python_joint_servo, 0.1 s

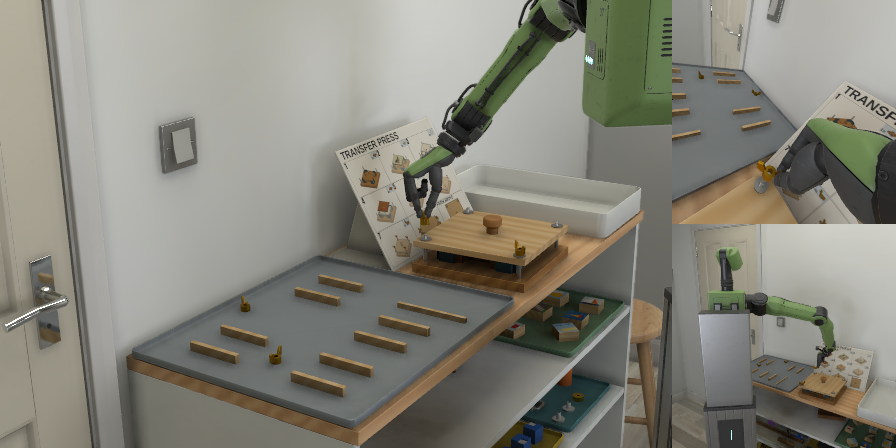R joints -53 78 71 26 89, 276 -575 127, 2 21 -98, 100 -9 1, 0, tips 15 39 124, 16 54 126, 6 44 66, -10 42 59. Torso joints 909. Base. Camera 631 1408 766, -8 -95 -31, -100 9 -2
arm.servo_j([-0.922, 1.359, 1.235, 0.450, 1.555])
arm.gripper.move(0.000)
arm.move_thumb(0.015, 0.039, 0.124)
arm.move_index(0.016, 0.054, 0.126)
arm.move_middle(0.006, 0.044, 0.066)
arm.move_ring(-0.010, 0.042, 0.059)
torso.move(0.909)
base.move(0.000, 0.000, 0.000)

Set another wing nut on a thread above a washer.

arm.servo_j([-0.921, 1.352, 1.211, 0.464, 1.556])
arm.move_thumb(0.017, 0.046, 0.122)
arm.move_index(0.017, 0.046, 0.124)
arm.move_ring(-0.010, 0.041, 0.059)
